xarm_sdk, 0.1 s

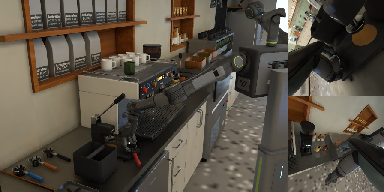R 700 9 882, 0 0 -100, 100 0 0, 114, tips 18 -13 147, 25 124 148, 5 125 149, -15 125 145, -33 123 122. L 151 889 49, -17 -24 -96, 61 -79 8, 54, tips 19 -19 148, 29 -92 149, 7 -90 150, -12 -51 67, -26 -50 61. Camera -1355 1319 892, 90 -31 -31, -32 -95 0
right.set_servo_cartesian([700.4, 8.8, 882.4, -179.8, 0.1, 90.0])
right.set_gripper_position(850)
right.move_thumb(17.7, -12.7, 147.0)
right.move_index(25.1, 124.1, 148.4)
right.move_middle(4.7, 124.7, 149.1)
right.move_ring(-14.9, 125.1, 144.7)
right.move_little(-33.4, 123.0, 122.4)
left.set_servo_cartesian([150.8, 889.2, 48.6, 175.0, 16.2, 36.5])
left.set_gripper_position(401)
left.move_thumb(19.0, -19.2, 148.0)
left.move_index(29.1, -92.1, 149.3)
left.move_middle(7.3, -89.7, 149.6)
left.move_ring(-11.8, -51.1, 67.0)
left.move_little(-26.3, -50.1, 60.8)

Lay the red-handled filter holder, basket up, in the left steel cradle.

right.set_servo_cartesian([700.0, 8.4, 882.6, -179.8, 0.1, 90.0])
right.move_thumb(17.7, -12.6, 147.0)
left.set_servo_cartesian([153.3, 891.1, 51.8, 172.9, 13.3, 52.8])
left.set_gripper_position(289)
left.move_thumb(21.0, -42.2, 144.0)
left.move_index(27.1, -79.1, 147.3)
left.move_middle(7.2, -77.8, 146.1)
left.move_ring(-11.9, -51.3, 66.8)
left.move_little(-25.9, -50.2, 60.7)
